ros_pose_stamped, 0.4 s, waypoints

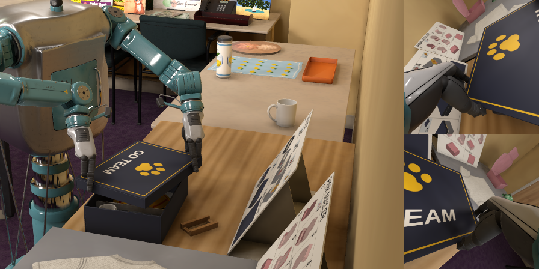R 435 -266 131, 0 1 -100, 75 -66 -1, 48, tips 13 4 126, 13 89 127, 6 45 63. L 588 -11 132, 0 1 -100, -75 66 1, 48, tips 13 -4 125, 13 -88 128, 6 -45 63. Base. Camera 1486 -1330 865, -51 77 -38, 83 56 2
right_pose: {position: {x: 0.4352, y: -0.2660, z: 0.1315}, orientation: {x: -0.911, y: -0.412, z: 0.001, w: 0.004}}
right_gripper: {position: 0.0479}
right_thumb: {thumb_x: 0.0134, thumb_y: 0.0040, thumb_z: 0.1261}
right_index: {index_x: 0.0132, index_y: 0.0894, index_z: 0.1274}
right_middle: {middle_x: 0.0061, middle_y: 0.0445, middle_z: 0.0627}
left_pose: {position: {x: 0.5880, y: -0.0109, z: 0.1320}, orientation: {x: -0.413, y: 0.911, z: 0.004, w: 0.001}}
left_gripper: {position: 0.0476}
left_thumb: {thumb_x: 0.0131, thumb_y: -0.0042, thumb_z: 0.1252}
left_index: {index_x: 0.0129, index_y: -0.0881, index_z: 0.1278}
left_middle: {middle_x: 0.0062, middle_y: -0.0454, middle_z: 0.0629}
base: {forward: 0.0000, left: 0.0000, turn_left: 0.000}

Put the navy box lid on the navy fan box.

right_pose: {position: {x: 0.4383, y: -0.2609, z: 0.1334}, orientation: {x: -0.911, y: -0.413, z: -0.001, w: 0.003}}
right_gripper: {position: 0.0331}
right_thumb: {thumb_x: 0.0196, thumb_y: 0.0124, thumb_z: 0.1270}
right_index: {index_x: 0.0150, index_y: 0.0817, index_z: 0.1285}
right_middle: {middle_x: 0.0061, middle_y: 0.0445, middle_z: 0.0626}
left_pose: {position: {x: 0.5867, y: -0.0126, z: 0.1324}, orientation: {x: -0.412, y: 0.911, z: 0.000, w: -0.001}}
left_gripper: {position: 0.0327}
left_thumb: {thumb_x: 0.0187, thumb_y: -0.0173, thumb_z: 0.1258}
left_index: {index_x: 0.0142, index_y: -0.0860, index_z: 0.1278}
left_middle: {middle_x: 0.0062, middle_y: -0.0454, middle_z: 0.0628}
base: {forward: -0.0026, left: -0.0042, turn_left: -0.009}
